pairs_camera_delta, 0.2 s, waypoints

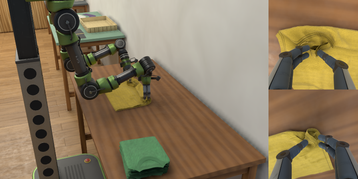R 72 37 1834, 3 90 43, 6 43 -90, 27, tips 0 -22 145, 12 21 147, -12 21 146. L -35 -71 2075, 16 87 46, 31 40 -86, 20, tips 0 19 146, 12 -18 147, -12 -18 147. Base. Camera 876, -3 -90 -43

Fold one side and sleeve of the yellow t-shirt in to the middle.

R: position x=+1 y=+7 z=+5 rotation rx=-0.1 ry=-2.7 rz=-1.2 grip=+1 thumb thumb_x=+0 thumb_y=+0 thumb_z=+0 index index_x=+0 index_y=+0 index_z=+0 middle middle_x=+0 middle_y=+0 middle_z=+0 | L: position x=+0 y=+0 z=+0 grip=-1 thumb thumb_x=+0 thumb_y=+0 thumb_z=+0 index index_x=+0 index_y=+0 index_z=+0 middle middle_x=+0 middle_y=+0 middle_z=+0 | base forward=+0 left=+0 turn_left=+0.0
